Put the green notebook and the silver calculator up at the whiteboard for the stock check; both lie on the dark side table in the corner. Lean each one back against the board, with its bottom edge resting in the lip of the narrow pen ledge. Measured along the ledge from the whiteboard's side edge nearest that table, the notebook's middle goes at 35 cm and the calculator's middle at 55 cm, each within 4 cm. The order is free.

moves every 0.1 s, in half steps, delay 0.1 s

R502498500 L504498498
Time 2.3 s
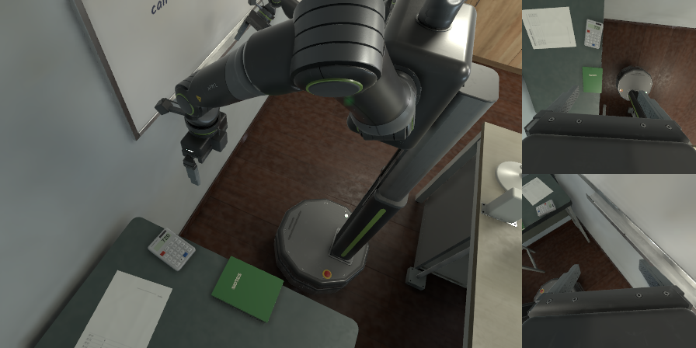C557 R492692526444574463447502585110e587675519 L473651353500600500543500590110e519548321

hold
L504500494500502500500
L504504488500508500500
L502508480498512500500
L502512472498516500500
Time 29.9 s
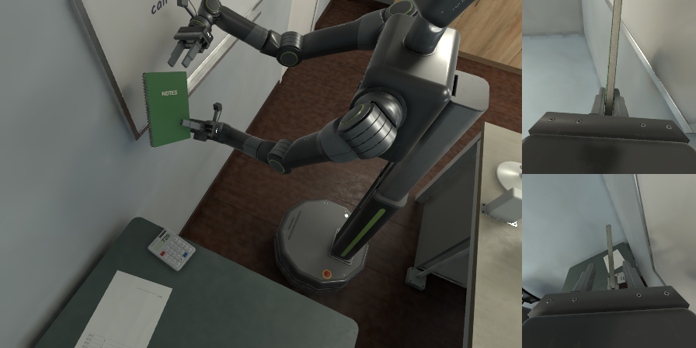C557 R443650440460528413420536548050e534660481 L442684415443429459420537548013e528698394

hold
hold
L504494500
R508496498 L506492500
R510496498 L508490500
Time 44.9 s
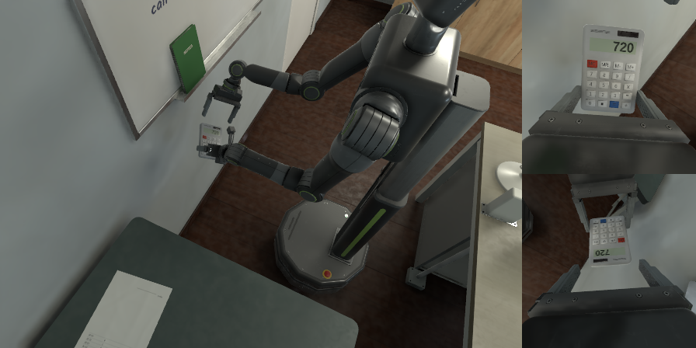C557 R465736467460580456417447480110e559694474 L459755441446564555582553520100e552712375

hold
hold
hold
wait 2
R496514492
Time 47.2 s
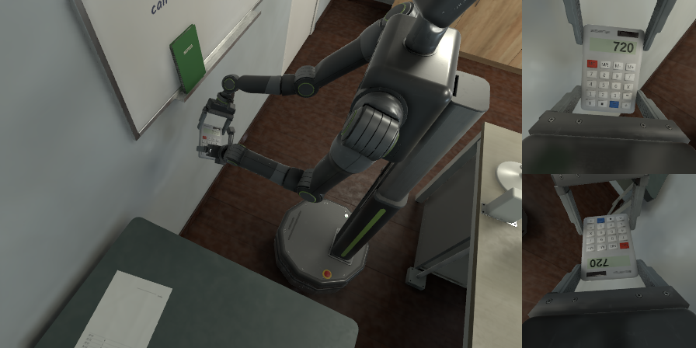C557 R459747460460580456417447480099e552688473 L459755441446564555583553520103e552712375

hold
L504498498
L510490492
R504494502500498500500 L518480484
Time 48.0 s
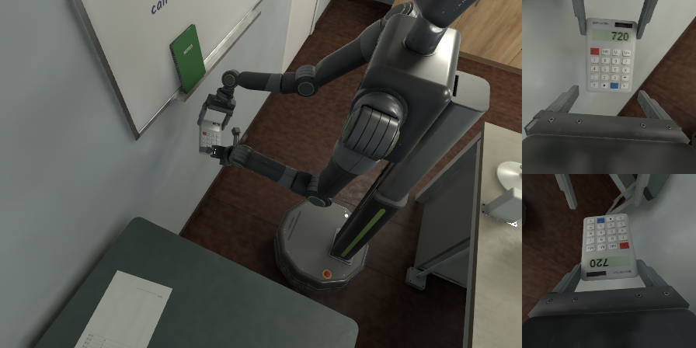C557 R458741467458581460422445471099e553689475 L466747433446563555583552522110e562713370

R521422564522476512500 L543458463512492492500
R527420560524476512500 L532472473510492490500
R531422559524478510500 L518486486
R533422559526480508500 L506494496
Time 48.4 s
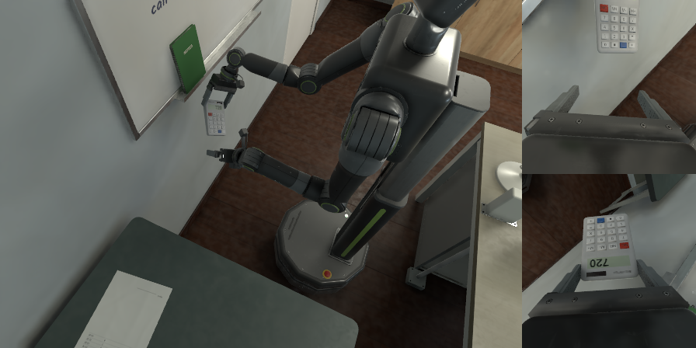C557 R464724481457584467434446448099e557691481 L473740427446563557584545530110e569714366

R531424561528482508500
R529426563528482508500
R525428566530484509500
R519428568532488509500
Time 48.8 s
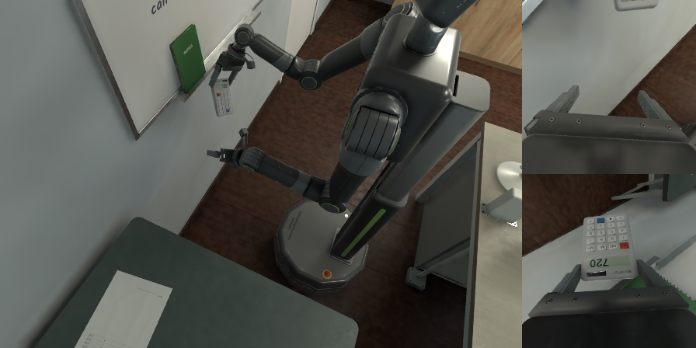C557 R469708495455587480445456429099e559690488 L473740427447563557584545530110e569714366

R511428570532490509500
R505430574532490509500
R499430578532492511500 L502500498
R493430580534494511500
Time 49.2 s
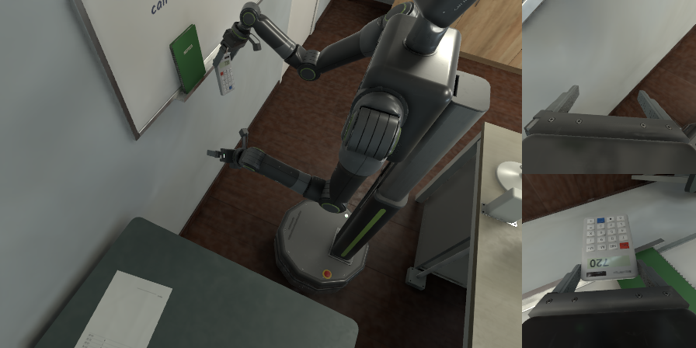C557 R470693512450587498453472416099e558685497 L473740427447563557584545530110e569714366

R487430580534496511500
R483432582532498511500
R478436586532500511500
R479448584532500511500
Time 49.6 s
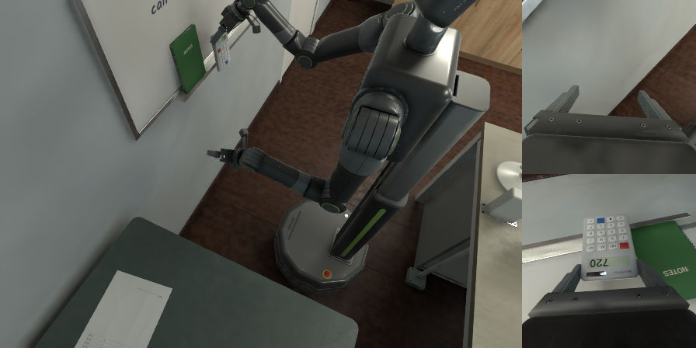C557 R466679530444581518457490410099e555677506 L473740427447563557584545530110e570714366

R483474568526500508500
R489498546518500506500
R496506520
hold
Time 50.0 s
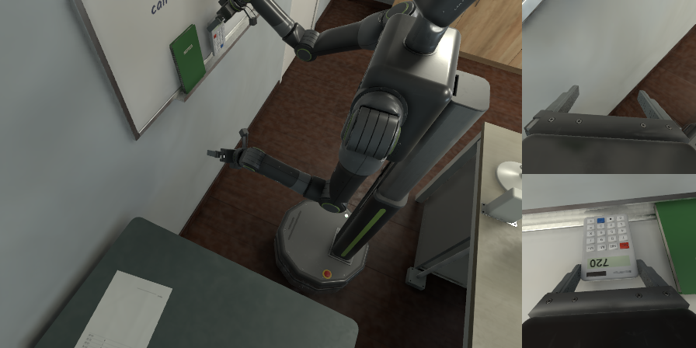C557 R463677542440575529457501410099e555675508 L473740427447563557584545530110e570714366

hold
R502498496
hold
hold
L500498498
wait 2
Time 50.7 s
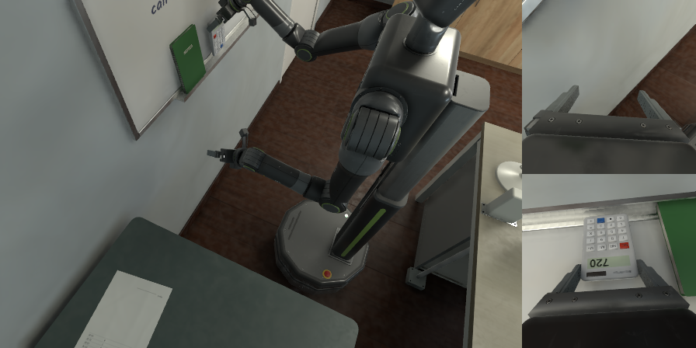C557 R463677542440575529457500410099e555675508 L473740427447563557584545530110e569714366

hold
R498512500498502496500
R496528500496502492500
R496528500496500492500
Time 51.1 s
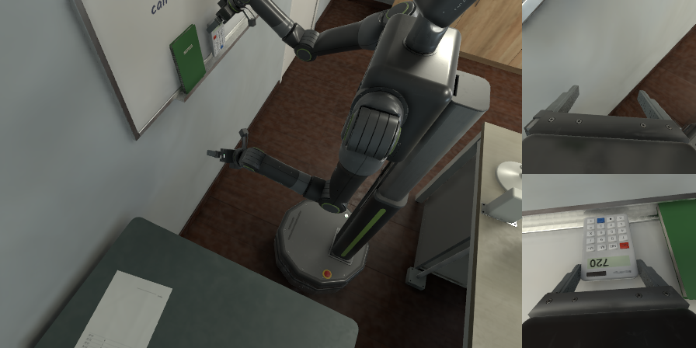C557 R462680542443577528456500410099e554675508 L473740427446563557584545530110e569714366

R496520500496500492500
R498514500496500494500
R498512498496500494500
hold
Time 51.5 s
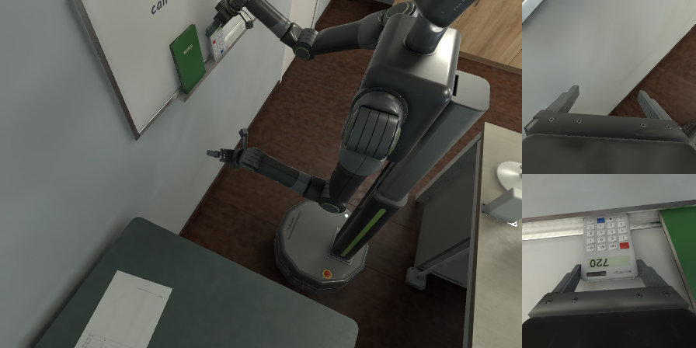C557 R461685542447581525456500410099e553673508 L473740427447563557584545530110e569714366

hold
hold
hold
R502500498500500500511
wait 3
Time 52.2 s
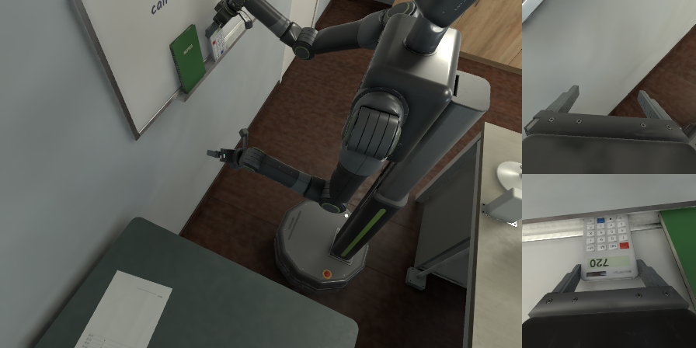C557 R461685542447581525456500410103e553673508 L473740427447563557584545530110e569714366

hold
hold
R504496498
R512496494
R522496488
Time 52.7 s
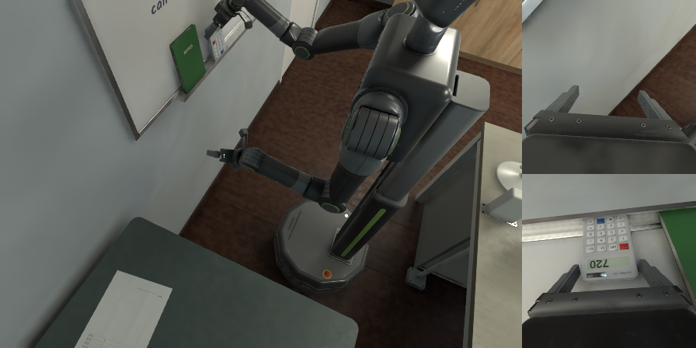C557 R461685542447581525456500410110e553673508 L473740427447563557584545530110e569714366

R536496483
R548496477
R567498469
R579500461
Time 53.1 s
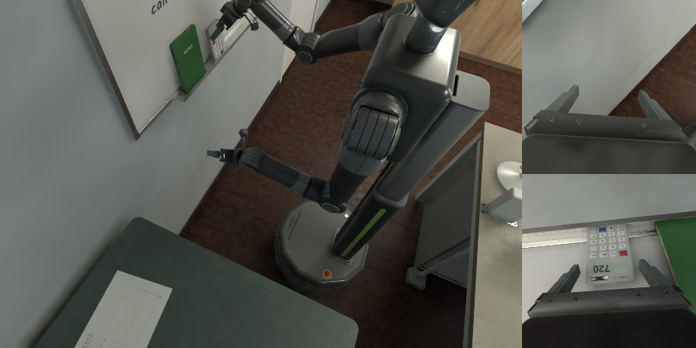C557 R470684538447581525456500410110e560681507 L473740427447563557584545530110e569714366

R571500465
R550500475
R526500486
L500500498
